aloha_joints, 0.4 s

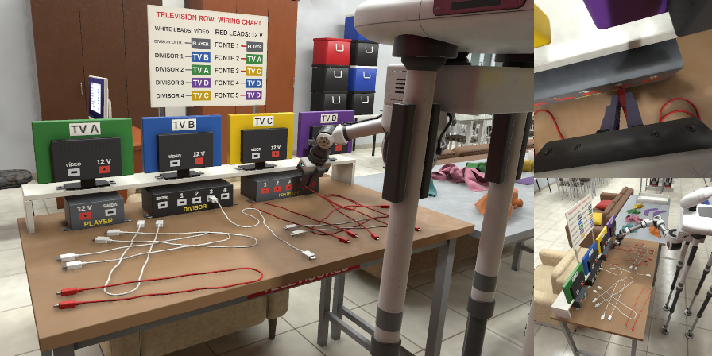R joints 66 98 -106 97 77 -48 39, 847 -179 50, 50 -1 -87, 0 -100 1, 12. Torso joints 644. Base. Camera -399 771 467, 82 -52 -25, -53 -85 3
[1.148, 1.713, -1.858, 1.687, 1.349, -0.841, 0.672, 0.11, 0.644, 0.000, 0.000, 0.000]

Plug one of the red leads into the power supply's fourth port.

[1.126, 1.717, -1.869, 1.658, 1.359, -0.822, 0.667, 0.00, 0.642, 0.000, 0.000, 0.000]
